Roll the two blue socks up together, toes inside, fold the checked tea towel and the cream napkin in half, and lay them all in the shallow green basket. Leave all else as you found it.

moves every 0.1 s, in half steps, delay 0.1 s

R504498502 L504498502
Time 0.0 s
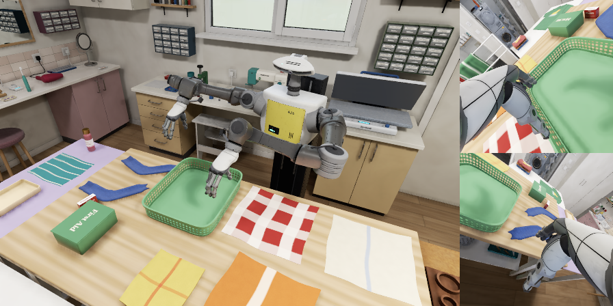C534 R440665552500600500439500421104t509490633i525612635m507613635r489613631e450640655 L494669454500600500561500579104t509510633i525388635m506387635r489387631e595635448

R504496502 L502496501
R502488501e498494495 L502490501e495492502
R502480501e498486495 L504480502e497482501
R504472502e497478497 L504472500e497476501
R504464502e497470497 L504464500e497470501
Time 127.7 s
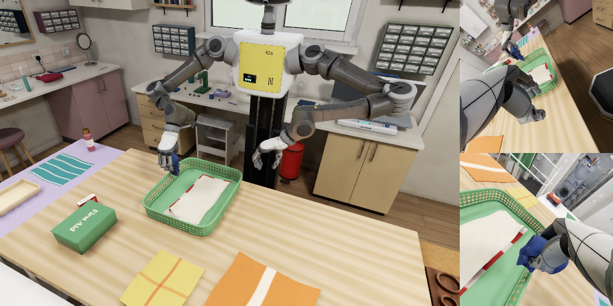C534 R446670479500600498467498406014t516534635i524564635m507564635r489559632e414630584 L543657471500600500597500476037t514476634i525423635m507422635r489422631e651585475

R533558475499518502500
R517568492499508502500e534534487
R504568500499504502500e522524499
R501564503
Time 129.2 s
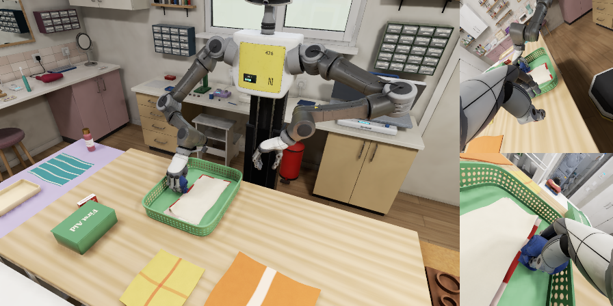C534 R451693476498600497458497409014t516534635i524564635m507564635r489559632e425641582 L543657471500600500597500476037t514476634i525423635m507422635r489422631e651585475

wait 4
Lt500501500i500498500m500499500r500499500
Rt499497500i501505501m500505501r500506501 Lt499504500i500495500m500496500r500496500
Rt498487500i501515501m500516501r500513501 Lt499508500i500492500m500492500r500492500
Rt497481499i500522500m500521500r500525500 Lt498510500i500490500m500490500r500490500
Rt497483499i500519499m500515499r500519499 Lt498511500i500489500m500489500r500489500
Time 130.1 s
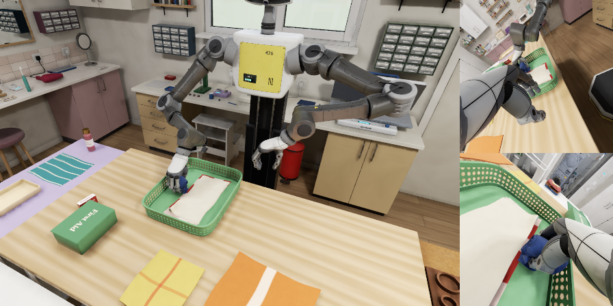C534 R451693476498600497458497409024t515530635i525570636m507570636r489565633e425641582 L543657471500600500597500476045t514480634i525418635m507418636r489418631e651585475

Rm500511499 Lt498510500i500491500m500491500r500491500
Ri500504500r500508499 Lt499506500r500494500
Rt500499500
hold
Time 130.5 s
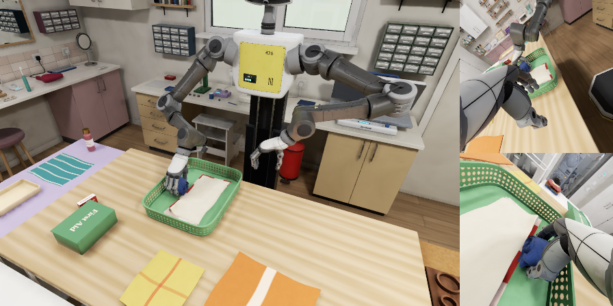C534 R451693476498600497458497409060t512513634i525589635m507588635r489587631e425641582 L543657471500600500597500476070t512492634i525406635m507406636r489405631e651585475

hold
R499498502t500499500i500501500m500501500r500501500 Lt500502500i500498500m500498500r500498500
R499488502t499496500i500504500m500504500r500504500 Lt499505500i500494500m500495500r500495500
R499478502t499494500i500506500m500506500r500506500 Lm500495500
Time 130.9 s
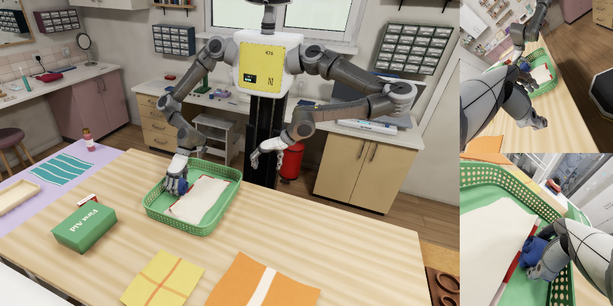C534 R451693476498600497458497409061t512512634i525589635m507589635r489589631e425641582 L543657471500600500597500476072t511494634i525405635m507405636r489404631e651585475

R501472503
R501466503t500499500i500500501m499500500r500501500 Lt500502500i500498500m500498500r500498500
R499452502t500498500i500502500m500502500r500502500 Lt499505500i500496500m500495500r500495500
R499434502t499495500i500505500m500505500r500505500e479472484 Lt499508500i500492500m500492500r500492500
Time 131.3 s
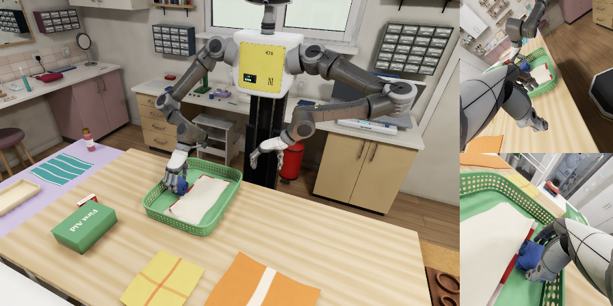C534 R451686476498600497458497409070t512508634i525594636m506594635r489594631e424640581 L543657471500600500597500476082t511498634i525400636m507400636r488399631e651585475

R499414502t499492500i500509499m500509500r500509500
R499402502i500507500
R502400501
R501404503e478460470
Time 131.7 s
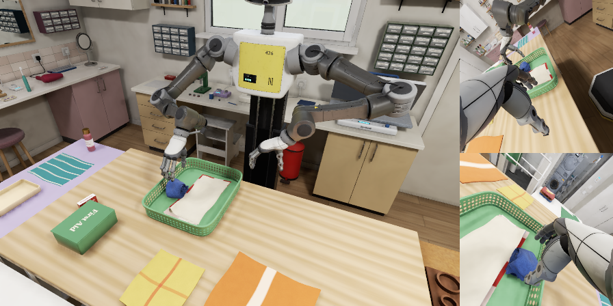C534 R451668476498600497458496409086t510500634i525602635m506602635r489603631e419634578 L543657471500600500597500476097t509506634i525392635m507393636r488392631e651585475

R499420502e481462474
R499442502e488472477
R499466502
R501488503
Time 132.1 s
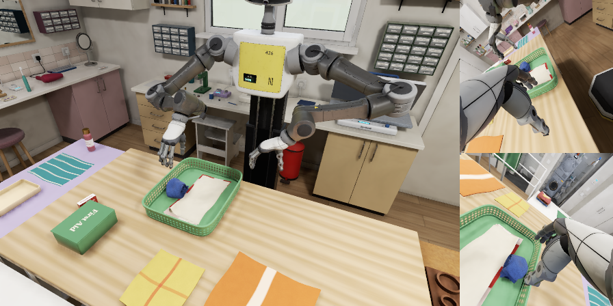C534 R451652476498600497458497409087t510500634i525603636m506603635r489603631e415626573 L543657471500600500597500476097t509506634i525392635m507393636r488392631e651585475

hold
hold
hold
hold
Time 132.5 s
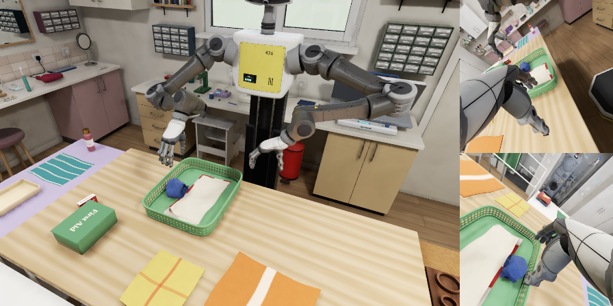C534 R451652476498600497458497409087t510500634i525603636m506603635r489603631e415626573 L543657471500600500597500476097t509506634i525392635m507393636r488392631e651585475

hold
hold
hold
hold
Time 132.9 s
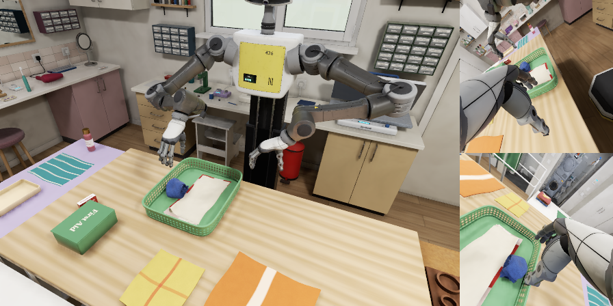C534 R451652476498600497458497409087t510500634i525603636m506603635r489603631e415626573 L543657471500600500597500476097t509506634i525392635m507393636r488392631e651585475

done
